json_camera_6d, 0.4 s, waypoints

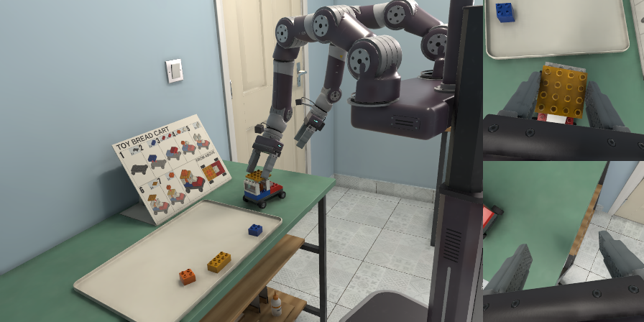R 233 -80 1520, -51 81 29, 6 -31 95, 94. L 56 38 1299, -37 93 -5, -65 -22 72, 63. Base. Camera 611, -9 -93 -35
{"right": {"position": [0.233, -0.080, 1.520], "rotation": [-0.861, -0.497, -0.110, 0.056, -0.306, 0.950], "gripper": 0.094}, "left": {"position": [0.056, 0.038, 1.299], "rotation": [-0.661, -0.298, -0.688, -0.655, -0.218, 0.724], "gripper": 0.063}, "base": [0.000, 0.000, 0.000]}

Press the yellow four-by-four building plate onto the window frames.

{"right": {"position": [0.232, -0.079, 1.519], "rotation": [-0.861, -0.497, -0.110, 0.056, -0.306, 0.950], "gripper": 0.094}, "left": {"position": [0.049, 0.042, 1.294], "rotation": [-0.661, -0.298, -0.688, -0.654, -0.219, 0.724], "gripper": 0.053}, "base": [0.000, 0.000, 0.000]}
